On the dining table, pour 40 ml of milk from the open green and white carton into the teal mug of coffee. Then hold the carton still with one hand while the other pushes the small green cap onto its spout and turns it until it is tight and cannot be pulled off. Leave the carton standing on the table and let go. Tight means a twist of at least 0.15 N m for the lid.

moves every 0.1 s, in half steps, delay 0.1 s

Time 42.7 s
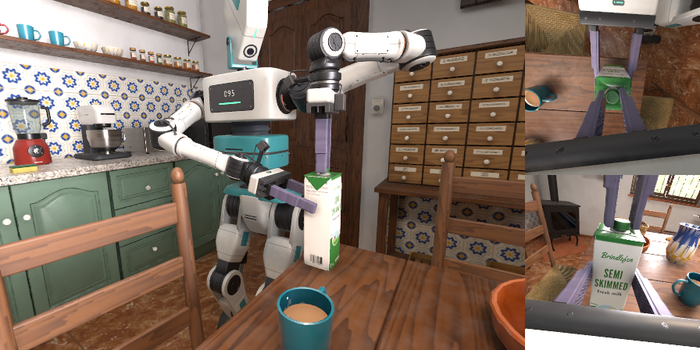C511 R536548402579526445443500418067e418507471 L536528402500600500547500588026e602456437

L501504497499596498500
L501504497497598499500
L501504497498598501500
L502504499500594500500
L501504497500578500500
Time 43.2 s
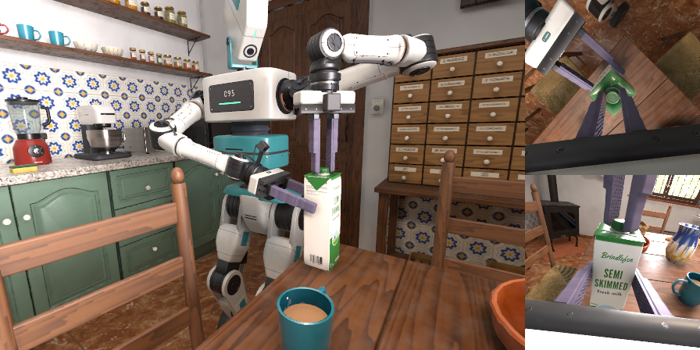C511 R536548402579526445443500418067e418507472 L536528402500600499598501518026e603459437

L502502499500560500500
L500498500500536500500
L500494500
L500492500
hold
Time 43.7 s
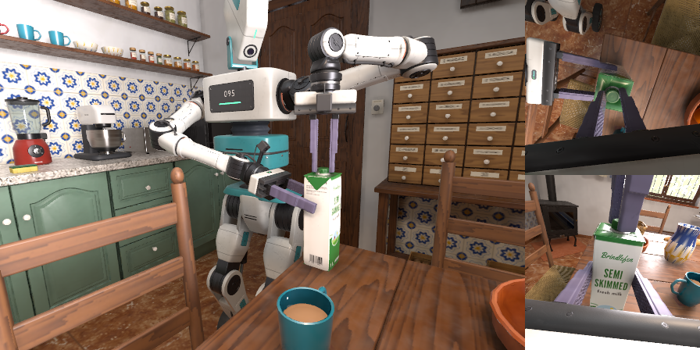C511 R536548402579526444442500419067e418507471 L536528402499600500597501476027e603460437

hold
hold
L500496500
L500498500500504500540
L500498500500504500540
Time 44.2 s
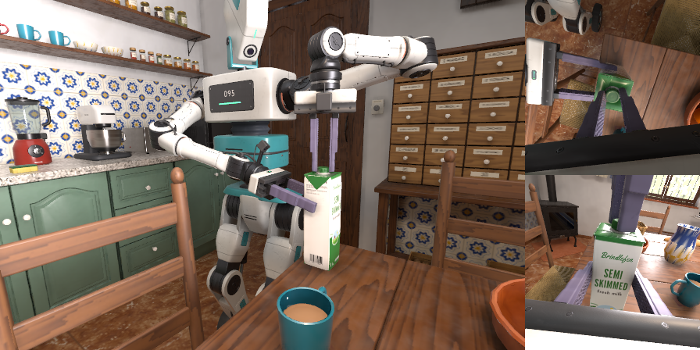C511 R536548402579525444442500419067e418507471 L536527402499600500597501476026e603460437

R501502502500498500540 L500500500500502500540
R501502502500498500540 L501498502499502498540
R501500502502498499540 L501500502499502498529
R501500502502498499540
R501500502500498500540
